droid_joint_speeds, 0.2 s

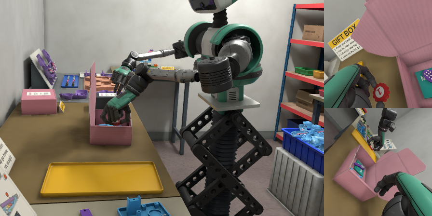R joints 12 78 -19 118 119 -38 -78, 447 -208 140, 39 25 -89, 16 93 34, 50, tips 15 14 124, 24 79 125, 7 80 126, -10 40 66, -21 39 59. L joints 78 61 -88 124 38 -78 86, 473 195 99, -2 -1 -100, -96 -27 2, 18, tips 17 -24 107, 17 -68 107, 6 -45 63, -10 -43 56, -22 -42 51. Torso joints 256. Base. Camera 546 1434 495, -18 -95 -25, -98 17 6

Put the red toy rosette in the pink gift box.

[0.00, 0.00, 0.00, 0.00, 0.00, 0.00, 0.00, 0.48, 0.000, 0.000, 0.000, 0.000, 0.000, 0.000, 0.000, 0.000, 0.000, 0.000, 0.000, 0.000, 0.000, 0.000, 0.000, 0.10, -0.78, -0.06, -0.30, 0.00, -0.41, 0.36, 0.84, 0.001, 0.006, 0.001, 0.000, 0.000, 0.000, 0.000, 0.003, 0.007, -0.002, 0.005, 0.007, -0.001, 0.005, 0.007, 0.001, 0.000, 0.000, 0.00]
